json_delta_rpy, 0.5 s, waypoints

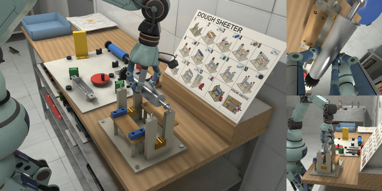R 378 -393 222, -21 1 -98, -98 -2 21, 25, tips 0 -47 146, 6 5 146, -4 5 147. Base. Camera 13 -978 660, 46 69 -56, 84 -54 2

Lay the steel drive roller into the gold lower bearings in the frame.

{"arm": {"position": {"x": -2.1, "y": -1.6, "z": -22.1}, "rotation": {"roll": -0.9, "pitch": 0.1, "yaw": -1.7}, "grip": 0.27, "thumb": {"thumb_x": 0.0, "thumb_y": 34.4, "thumb_z": -10.5}, "index": {"index_x": -34.0, "index_y": -20.7, "index_z": -34.8}, "middle": {"middle_x": 34.6, "middle_y": -22.3, "middle_z": -36.8}}, "base": {"forward": -0.1, "left": 0.0, "turn_left": 0.0}}
